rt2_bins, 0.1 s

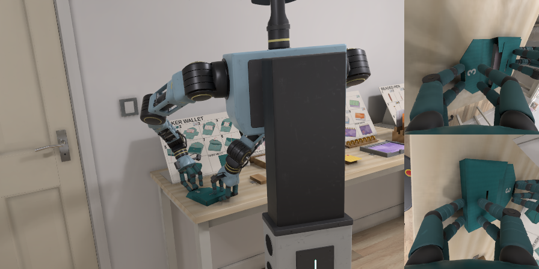R 312 156 824, 43 26 -86, 74 45 50, 20, tips 18 -19 131, 19 18 131, -19 17 131, -19 -18 131. L 428 247 824, -46 -28 -84, -72 -44 54, 21, tips 19 18 131, 19 -20 131, -19 -20 131, -19 18 131. Base. Camera -906 363 1350, 97 -12 -22, -14 -99 -8

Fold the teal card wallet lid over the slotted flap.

0 128 128 128 128 128 128 212 128 128 128 128 128 128 128 128 128 128 128 128 127 128 132 128 128 128 211 128 128 128 128 128 128 128 128 128 128 128 128 128 128 128
